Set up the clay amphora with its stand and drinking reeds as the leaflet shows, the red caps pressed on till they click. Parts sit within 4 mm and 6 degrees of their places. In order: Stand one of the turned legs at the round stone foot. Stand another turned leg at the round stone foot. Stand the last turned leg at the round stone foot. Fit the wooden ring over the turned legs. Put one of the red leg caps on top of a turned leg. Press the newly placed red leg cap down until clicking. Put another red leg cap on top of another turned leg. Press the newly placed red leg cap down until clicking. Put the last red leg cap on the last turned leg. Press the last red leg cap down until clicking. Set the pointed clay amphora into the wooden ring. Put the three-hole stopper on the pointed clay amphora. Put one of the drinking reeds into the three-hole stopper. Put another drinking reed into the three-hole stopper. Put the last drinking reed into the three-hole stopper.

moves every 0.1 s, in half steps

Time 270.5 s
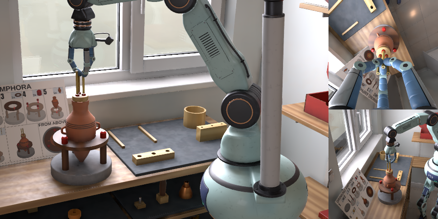C520 R437611639499600502443501418003t500491646i508505646m491505646e517539606

hold
hold
Rt500504498i495497498m505498498
Rt500499500i499500500m501500500
Rt500498500i502501500m498501500
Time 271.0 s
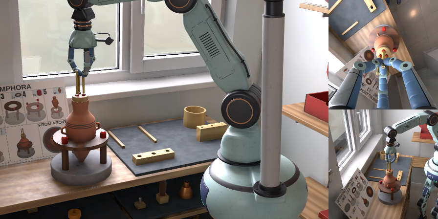C520 R437610639499600502443501418004t500491646i508505646m490505646e518539606

Rt500496500i504502500m497502500
hold
Ri502501500m498501500
Rt500498500i501501500
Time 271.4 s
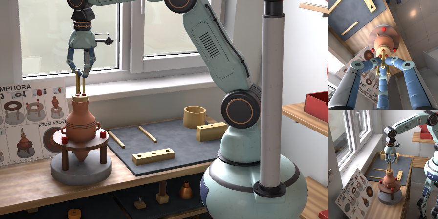C520 R437611639499600502443501418012t500486646i512507646m487507646e517539606

Rt500498500i501501500
hold
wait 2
R500480500
R503460498
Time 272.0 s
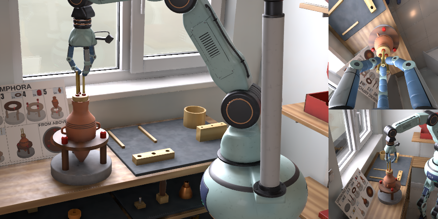C520 R437608639499600502443501418013t500485646i513508646m487507646e518539606

R521450492
R542450484t500493500i506503500m494504500
R566466474t500482500i516509500m484509500
R580490470
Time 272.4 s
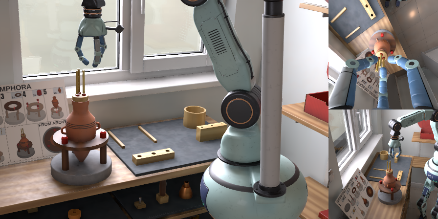C520 R448600634499600502443501418034t500474647i521512646m479512646e527533602

R580498470m489506501
R569498472
R550500479
R532500487
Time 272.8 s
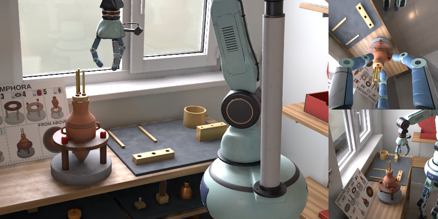C520 R462600629499600502443501418050t500467646i529516646m471516647e541527596

R514500496
hold
hold
R499500498
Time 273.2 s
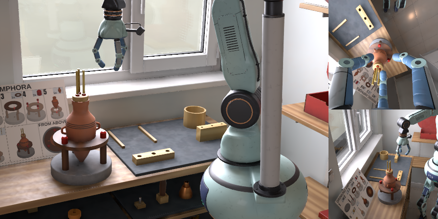C520 R463600629499600502443501418050t500467646i529517646m471516647e543527596

hold
R500500500
hold
hold
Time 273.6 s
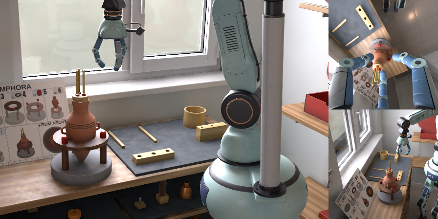C520 R463600629499600502443501418050t500467646i529517646m471516647e543527596

hold
hold
hold
hold
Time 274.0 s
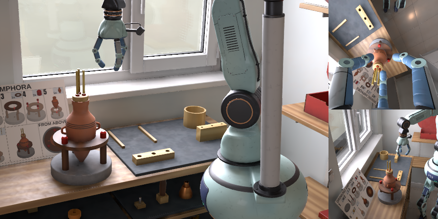C520 R463600629499600502443501418050t500467646i529517646m471516647e543527596

done
